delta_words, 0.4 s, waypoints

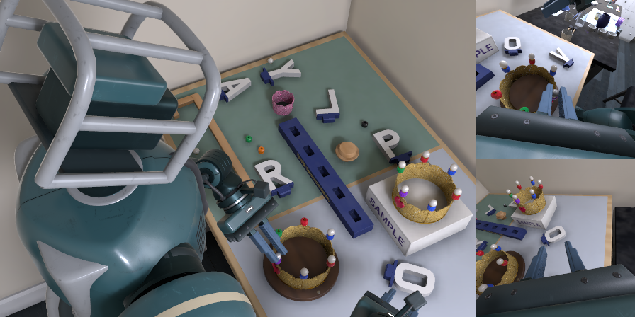R 282 1003 431, 48 59 64, 80 0 -60, 36. L 66 1041 552, 59 59 -55, -69 2 -72, 13. Base. Camera 1145, -1 80 60, 100 1 0

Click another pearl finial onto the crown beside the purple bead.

R right 1 tipaway 0 L right 1 down 6 tipaway 1 tipleft 2 close 13
